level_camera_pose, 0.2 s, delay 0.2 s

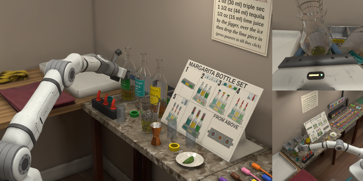R -31 747 1988, 62 50 61, 70 0 -72, 77. Base. Camera 865, 0 38 92, 100 0 0
R492687747562550561570500428077 B500500500

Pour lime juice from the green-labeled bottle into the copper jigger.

R492687747562550560570500428067
